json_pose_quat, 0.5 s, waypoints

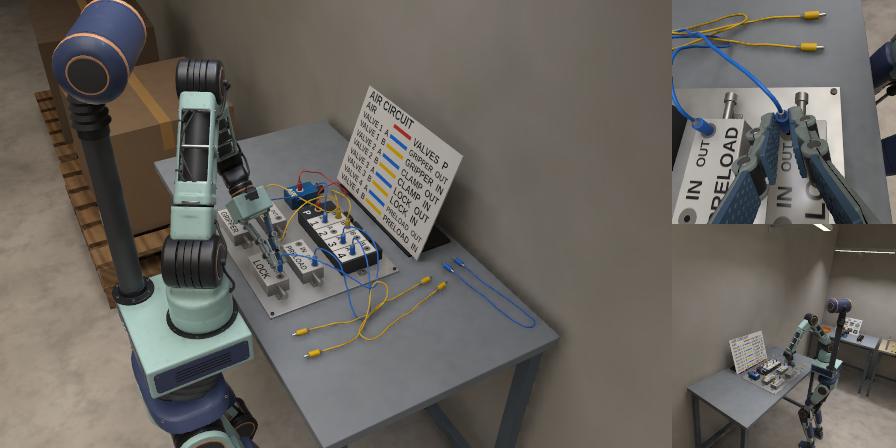R 279 178 91, 14 -69 -71, -97 -25 6, 13. Base. Camera -199 -984 1161, 39 69 -61, 88 -48 1
{"arm": {"position": [0.279, 0.178, 0.091], "rotation": [0.255, 0.736, -0.558, 0.286], "gripper": 0.013}, "base": [0.000, 0.000, 0.000]}

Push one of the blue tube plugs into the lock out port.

{"arm": {"position": [0.279, 0.177, 0.082], "rotation": [0.256, 0.736, -0.558, 0.286], "gripper": 0.000}}
